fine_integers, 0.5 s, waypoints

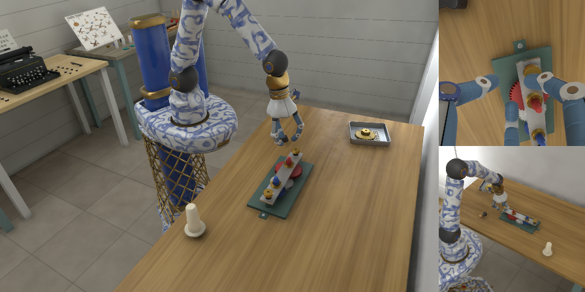R 464 119 940, 15 6 -99, 93 -34 13, 35, tips 0 -26 146, 22 13 146, -23 13 146. Base. Camera 1027 -524 1504, -68 46 -57, 61 79 -8
46436,11932,93970,25246,17796,2455,3522,0,-2555,14605,2199,1262,14605,-2250,1287,14584,0,0,0

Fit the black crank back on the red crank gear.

35917,20403,90582,27282,13050,6759,3483,0,-2572,14637,2277,1303,14645,-2228,1285,14624,-11,4,0
